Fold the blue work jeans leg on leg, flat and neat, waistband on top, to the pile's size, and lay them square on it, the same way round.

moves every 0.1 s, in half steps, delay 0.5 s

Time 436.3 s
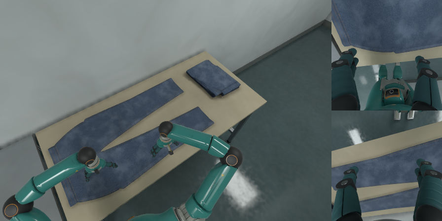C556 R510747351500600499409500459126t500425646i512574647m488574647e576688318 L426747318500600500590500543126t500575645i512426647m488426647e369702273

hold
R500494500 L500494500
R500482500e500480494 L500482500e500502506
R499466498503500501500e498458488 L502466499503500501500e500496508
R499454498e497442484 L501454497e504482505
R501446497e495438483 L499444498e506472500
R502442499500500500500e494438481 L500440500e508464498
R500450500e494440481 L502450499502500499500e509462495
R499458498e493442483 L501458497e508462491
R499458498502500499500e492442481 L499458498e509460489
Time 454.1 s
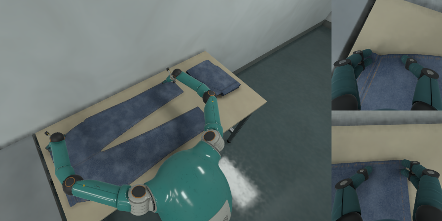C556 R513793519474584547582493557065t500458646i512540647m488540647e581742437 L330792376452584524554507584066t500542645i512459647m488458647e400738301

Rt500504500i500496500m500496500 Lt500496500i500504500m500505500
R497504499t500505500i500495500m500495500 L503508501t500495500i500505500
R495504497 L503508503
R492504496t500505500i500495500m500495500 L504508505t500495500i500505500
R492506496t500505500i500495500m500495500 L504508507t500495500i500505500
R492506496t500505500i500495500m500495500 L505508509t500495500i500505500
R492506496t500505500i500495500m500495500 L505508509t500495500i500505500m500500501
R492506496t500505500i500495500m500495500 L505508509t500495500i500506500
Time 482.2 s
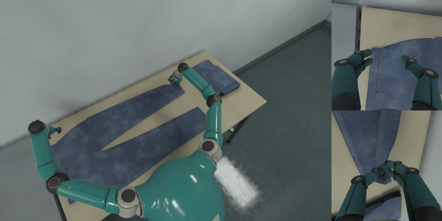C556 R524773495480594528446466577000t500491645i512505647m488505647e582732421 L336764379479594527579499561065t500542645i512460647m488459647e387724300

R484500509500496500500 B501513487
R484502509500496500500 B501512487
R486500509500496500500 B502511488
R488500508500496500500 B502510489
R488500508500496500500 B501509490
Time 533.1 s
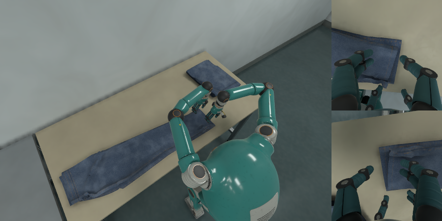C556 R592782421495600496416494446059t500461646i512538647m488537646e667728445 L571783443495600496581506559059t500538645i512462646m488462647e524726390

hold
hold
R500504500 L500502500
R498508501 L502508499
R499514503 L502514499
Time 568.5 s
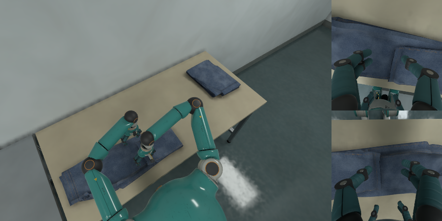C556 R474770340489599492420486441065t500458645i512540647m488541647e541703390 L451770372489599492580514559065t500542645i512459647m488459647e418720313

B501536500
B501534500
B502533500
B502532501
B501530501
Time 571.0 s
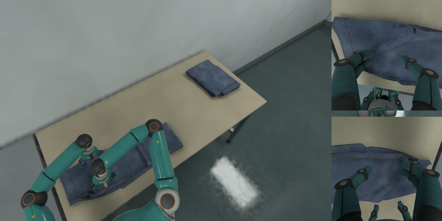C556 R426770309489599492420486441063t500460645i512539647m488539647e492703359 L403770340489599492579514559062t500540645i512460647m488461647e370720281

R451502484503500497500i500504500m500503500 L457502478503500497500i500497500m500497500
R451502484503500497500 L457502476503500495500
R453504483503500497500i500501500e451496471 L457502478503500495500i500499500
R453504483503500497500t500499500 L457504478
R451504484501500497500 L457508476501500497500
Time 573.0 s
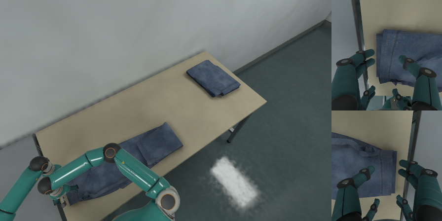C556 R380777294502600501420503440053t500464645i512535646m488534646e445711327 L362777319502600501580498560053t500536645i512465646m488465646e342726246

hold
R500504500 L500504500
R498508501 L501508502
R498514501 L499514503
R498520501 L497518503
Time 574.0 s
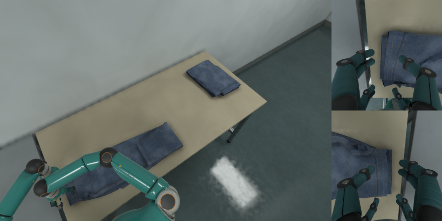C556 R377780293503600502420503440053t500464645i512535646m488534646e443713325 L359780317502600502580497560053t500536645i512465646m488465646e341728244

R499530503e494508495 L497528505
R499526503502502499500e494508494 L499526503
R498520501e497510497 L499522503
R500516500 L499516503
R501510502 L499510503
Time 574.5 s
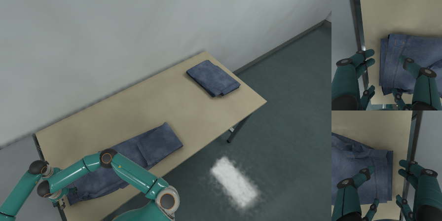C556 R377788294503600502420503440053t500464645i512535646m488534646e442718326 L359787319503600502580496560053t500536645i512465646m488465646e341731245

R501508502 L498506501499500498500
hold
L498504501500500500500
Rt500499501
R500504500
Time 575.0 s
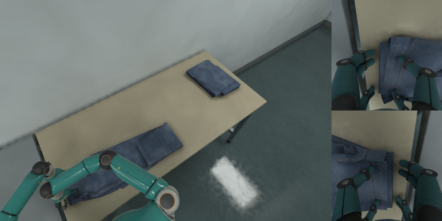C556 R376793294503600503419504441053t500464645i512535646m488534646e441720325 L358793320503600502580496560053t500536645i512465646m488465646e341734245

Rt500503501i500496500m500496500 Lt500497500i500504500m500504500
R501506502t500505500m500495500 L501504502t500495500i500505500m500505500
R503506503i500495500 L503504503i500505500
R505506503t500505500i500495500m500495500 L503504503t500496500i500505500m500505500
R503506503t500505500i500495500m500495500 L503504503t500496500i500505500m500504500
R503506503i500496500 L503504503t500496500i500505500m500505500
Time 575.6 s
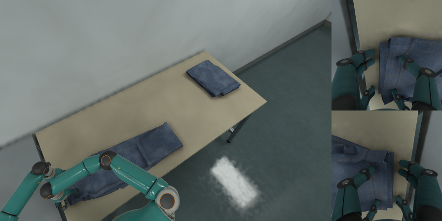C556 R377793294503600503419505441053t500465645i512535646m488534646e441720325 L358793320504600503580495559053t500536645i512465646m488465646e341734245

R503506503t500504500i500496500m500496500 L503504503t500496500i500505500m500504500
R503506503t500504500i500496500m500496500 L503504503t500496500i500505500m500505500
R505506503t500504500i500496500m500496500 L503504503t500496500i500505500m500505500
R506506505t500504500i500496500m500495500 L503504503i500505500
Rt500504500i500495500m500495500 L503504503t500496501i500505500m500505500
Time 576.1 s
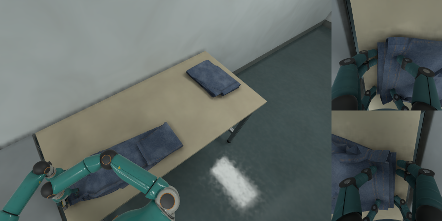C556 R378793295503600504419505441041t500470645i512528646m488527646e442720326 L359793321504600503580495559041t500530645i512472647m488472646e342734246

R503506503t500504501m500495500 L503504503i500505500m500505500
R506506505i500495500m500495500 L503504503t500496501i500505500m500505500
R506506505t500504501i500495500m500494500 L503506503t500495500i500505500m500505500
R506508505t500505500i500495500m500494500 L504506505t500495500i500506500m500506500
R506508505t500505500i500494500m500493499 L504506505t500495500i500506500m500506500
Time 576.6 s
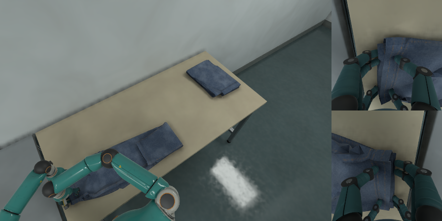C556 R379793296503600503419505441032t500474645i512524647m488523647e443720327 L361793321504600503580495559030t500525645i512479647m488477647e342734247

R506508505t500505500i500494500m500492499 L503506503t500495500i500506499m500506499
R506508505t500505500i500493499m500492499 L503506503t500495500i500507499m500507499
R506508505t500505500i500493499m500493499 L504506505t500499500i500507499m500507499
R505508503t500505500i500493499m500493499 L504506505t500501500i500507499
R505508503t500502500i500493499m500493499 L504506505i500507499m500507499
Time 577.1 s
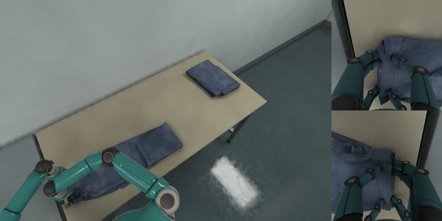C556 R380793297503600503419504441023t500479646i512520647m488519648e444719329 L362793322504600503580495559019t500519645i512484647m488482647e343734248

R503508503t500499500i500493499m500493499 Li500507499m500507499
Ri500492499m500493499 Li500507499m500507499
Ri500498499m500493499 Li500507499m500507499
Rm500492499 Li500507499m500507499
Rm500492499 Li500507499m500507499
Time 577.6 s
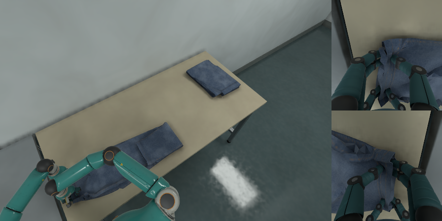C556 R381793298503600503419504441012t500484646i512515648m488513648e445719330 L363793323503600503580496559012t500518645i512490647m488487647e343734249

Rm500491498 Li500503499m500507499
Rt500506498i500493498m500492496 Lt500499500m500508499
Rt500518492i500484493m500484491 L501508502t500493498i500508497m500507497
Rt500528485i500476489m500476486 Lt500481493i500517492m500515492
Rt500529484i500477488m500475485 Lt500471485i500525486m500522486
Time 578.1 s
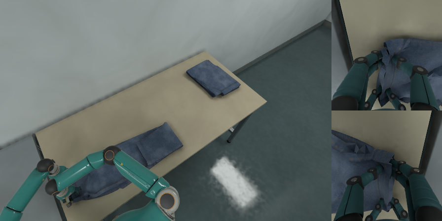C556 R381793298503600503419504441012t500482645i512514647m488509648e445719330 L363793323503600503580496559009t500519646i512494648m488492648e343734249

Rm500476486 Lt500469484i500525485m500524486
Ri500482490
Lm500522487
hold
R504502501 L501502502
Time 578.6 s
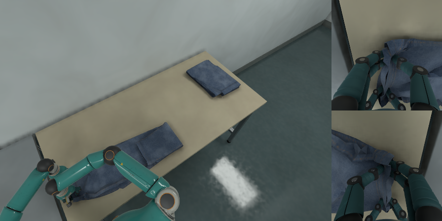C556 R381793298503600503419504441003t500486644i512507645m488505646e445719330 L363793323504600503580496559004t500518645i512497647m488496647e343734249

R507496502 L504496505
R512490505 L509490508
R514482506 L512482511
R516476510499500498500 L514474512
R518470511e514476512 L517468514
R521466512e517472516 L520464517
R523462514e523474520 L522460518
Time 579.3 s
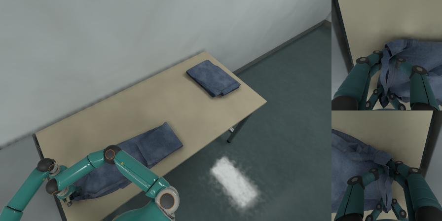C556 R382792299503600503419504441002t500486644i512506644m488505646e446718332 L364792324503600502580496559002t500516644i512498647m488497646e344734250

R526460517i500482491e525474520 L523458520502500499500e507486510
R526458517e527472519 L525456521e513476521
R526460517e527476519 L525458520
R524456518e523472514 L524452522
R526464517 L525460520
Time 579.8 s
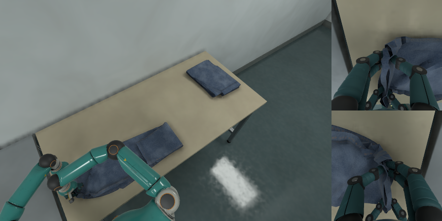C556 R388782303503600503419504441002t500486644i512506644m488505646e451712336 L369782328503600503580496559001t500516644i512498647m488497646e346730255

R526460517 L525458520
R526460517501500497500 L525458521
R524462518 L525458521
R524464518 L525460521501500497500
R526464517 L523460520
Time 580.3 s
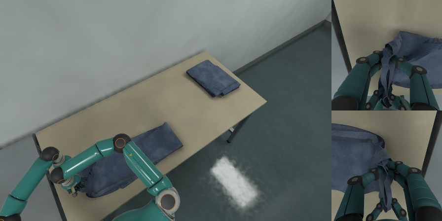C556 R394772307503600503419504441002t500486644i512506644m488505646e459705341 L376772332504600503581496559001t500516644i512498647m488497646e350724261

R526464517 L523460520
R526464517 L525462520
R524466518e528478508 L525464520
R524468518 L523464520
R524468518 L523464520
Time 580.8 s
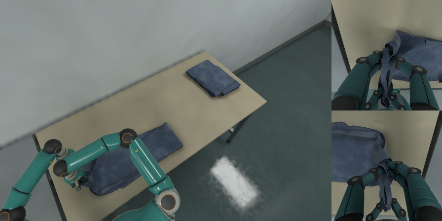C556 R402761313504600503419505441002t500486644i512506644m488505646e466700345 L383761338505600503581495559001t500516644i512498647m488497646e355719267

R526468517 L525466521
R526468517 L525464521
R526470517501500497500 L525466520
R524470518 L523466520
R524470518 L523466520
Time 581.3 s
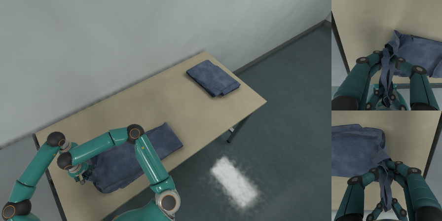C556 R408752317504600503419505441002t500486644i512506645m488505646e474695347 L389753342505600503581495559001t500516644i512498647m488497646e362714273

R524470518 L523468520
R524472516 L522470518502500499500
R521476514e523486501 L520472517
R519480513 L517476516
R516482510 L514480512502498499500
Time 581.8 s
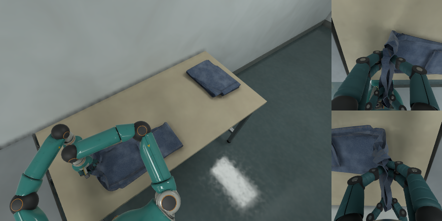C556 R415744322505600504419506441002t500486644i512506645m488505646e481692350 L396744347505600503581495559001t500516644i512498647m488497646e370709278

R513484509 L512482511
R510488505 L509486508
R508492504 L506488506
hold
hold
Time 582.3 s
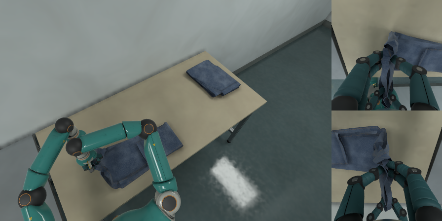C556 R420737326505600504419506441002t500486644i512506645m488505646e487689350 L402738351505600504580494559001t500516644i512498647m488497646e378705282

hold
hold
hold
hold
hold
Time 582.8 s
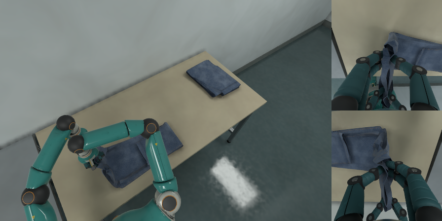C556 R422736327505600504419506441002t500486644i512506645m488505646e489689351 L403736352505600504580494559001t500516644i512498647m488497646e380704283

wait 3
R500496500501500497500 L499494503501500497500
R503492501503500497500 L501488504503500497500
R504486501505500494500 L504480505505500494500
R505480503506500492500 L504476505506500492500
R505476503507500489500 L504474505508498491500
R505476503505500490500 L504474505508498491500
R505478503506500492500 L504472505508500491500
R505478503508500491500 L504474505508500491500
R506476505508500491500 L504472505508498491500
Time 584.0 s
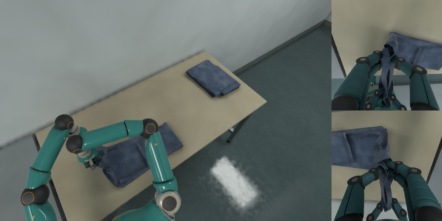C556 R423732328510599508420512441002t500486644i512506644m488505646e488687349 L404732353510599507580488559001t500516644i512498647m488497646e381703283

R505478503506500492500 L504474505508498491500
R505482503504500492500 L504478505506500492500
R503488501505500494500 L501484504505500494500
hold
hold
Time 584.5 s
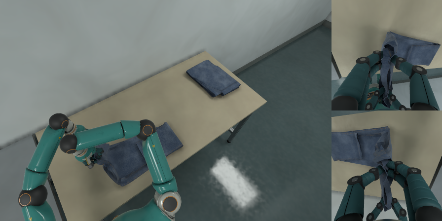C556 R424726329517598513421521442001t500486644i512505644m488505646e485684346 L406727354517598512579479558001t500516645i512498647m488498646e380701282

R502500499499500498500
hold
hold
hold
hold
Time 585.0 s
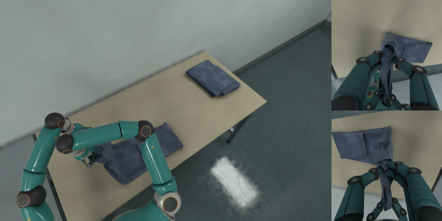C556 R425723330520597516422526443001t500486644i512505644m488505646e484682344 L407724355521597515578475557001t500516645i512498647m488498646e379701281

hold
hold
hold
B500498500
B500495500
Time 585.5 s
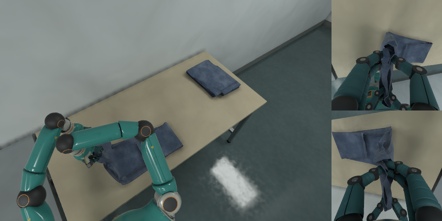C556 R425723330521597516422526443001t500486644i512505644m488505646e484682344 L407724355521597515578475557001t500516645i512498647m488498646e379701281

B500490500
B500486500
B500481500
B500477500
B500474500
B500471500
B500469500
B500467500
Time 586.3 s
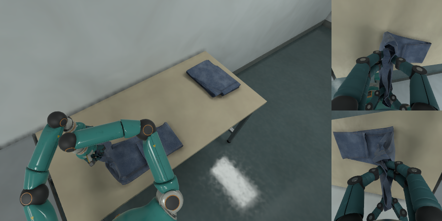C556 R429723333521597516422526443001t500486644i512505644m488505646e488682348 L411724358521597515578475557001t500516645i512498647m488498646e384701285

B500465500
B500463500
L501496502 B500462500
B500462500
B500463500
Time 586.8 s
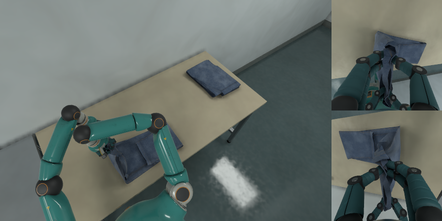C556 R442723342521597516422526443001t500486644i512505644m488505646e502682357 L423724367521597515578475557001t500516645i512498647m488498646e397701294

B500464500
B500466500
B500467500
B500470500
B500473500
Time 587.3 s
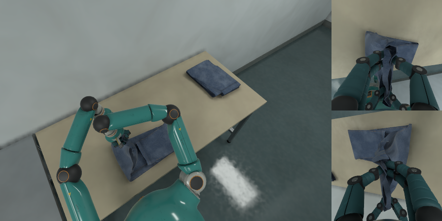C556 R458723354521597516422526443001t500486644i512505644m488505646e518682370 L440724379521597515578475557001t500516645i512498647m488498646e414701306

B500476500
B500479500
B500484500
B500488500
B500493500
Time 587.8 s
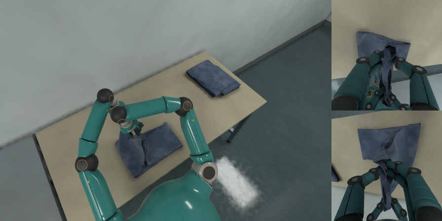C556 R474723365521597515422526443001t500486644i512505644m488505646e532682380 L455724390520597515578475557001t500516645i512498646m488498646e428701317

B500497500
hold
hold
hold
hold
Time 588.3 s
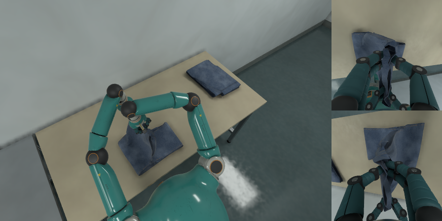C556 R481723370521597515422526443001t500486644i512505644m488505646e539682385 L462724395520597515578475557001t500516645i512498646m488498646e435701321

R500500500 L500500500500500500500
hold
hold
hold
hold
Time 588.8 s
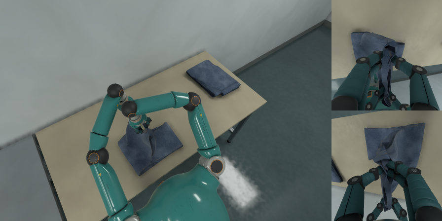C556 R480723370521597516422526443001t500486644i512505644m488505646e539682385 L462724395521597515578475557001t500516645i512498646m488498646e435701321

hold
hold
hold
hold
hold
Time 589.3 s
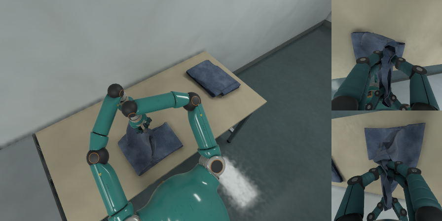C556 R480723370521597515422526443001t500486644i512505644m488505646e539682385 L462724395520597514578475557001t500516645i512498646m488498646e435701322

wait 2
R503504501 L503500503
R506508505501500497500 L506504506501500497500
R511512507503500497500 L509510508503500497500
R513516509503500497500e511494501 L511512509505500496500
R516520512503500495500e516488497 L514516512505498494500
R519522513503500495500e513494502 L517520516505498494500
R522528516505500494500e513504509 L522526518506500494500
R523532520506500492500 L523528520506500492500
R525534520506500492500 L523530520506500492500
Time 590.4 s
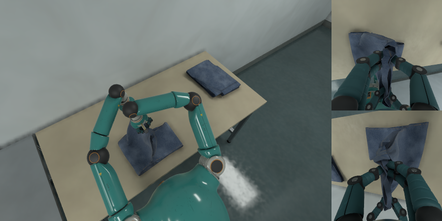C556 R483726372522596517423528443001t500486644i512505644m488505646e540682386 L464726397522596516578473557001t500516645i512498646m488498646e434702322

R525532520506502492500 L525528520506500492500
R527534519506502492500 L525530520506498492500
R525534520506500492500 L525530521506498492500
R525534520506500492500 L524532522508500491500
R524536518504500492500e514500504 L523532520508500491500
